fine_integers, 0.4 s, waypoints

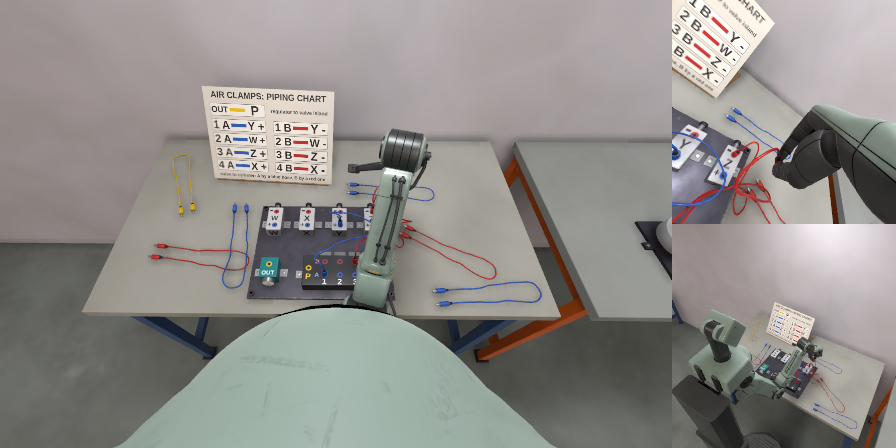R 626 -155 206, -4 -14 -99, 98 -18 -1, 0, tips 20 42 149, 21 68 151, 8 54 76, -13 52 67. Base. Head 0 56. Camera 101 0 810, 56 0 -83, 0 -100 0
62559,-15484,20649,23447,19528,-1792,0,1969,4232,14871,2149,6838,15080,836,5417,7557,-1342,5154,6707,0,0,0,14,9773

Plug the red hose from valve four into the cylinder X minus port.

63485,-8460,20189,24730,20633,1028,0,2269,6327,14071,2549,4738,14279,835,5396,7549,-1340,5143,6699,-7,0,1,12,9773
